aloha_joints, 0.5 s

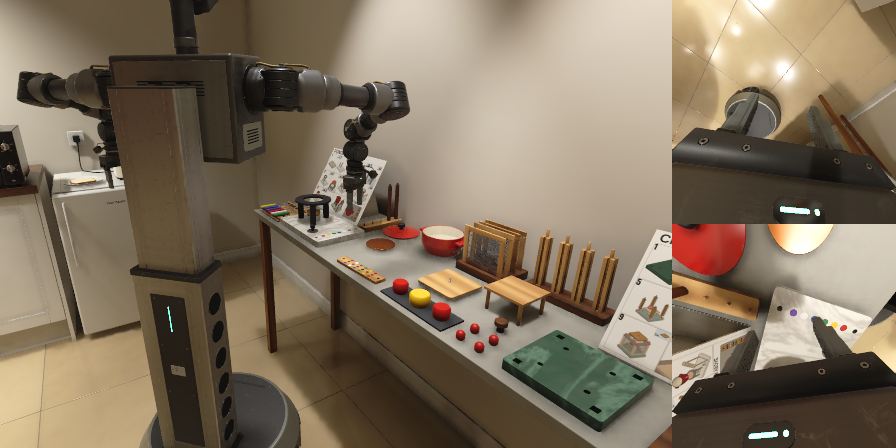R joints 84 48 -113 96 -63 -7 -119, 490 -375 128, 1 0 -100, -97 23 -1, 76. L joints 98 85 -118 110 -71 -6 7, 341 560 192, 0 0 -100, 96 -28 0, 68. Torso joints 876. Base. Camera -1002 -681 587, 91 23 -33, 25 -97 0
[1.714, 1.479, -2.057, 1.914, -1.239, -0.101, 0.129, 0.62, 1.473, 0.835, -1.980, 1.679, -1.093, -0.119, -2.082, 0.69, 0.876, 0.000, 0.000, 0.000]

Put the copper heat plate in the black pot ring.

[1.713, 1.478, -2.057, 1.913, -1.239, -0.101, 0.129, 0.62, 1.349, 1.076, -2.032, 1.683, -0.922, -0.174, -2.328, 0.69, 0.876, 0.000, 0.000, 0.000]
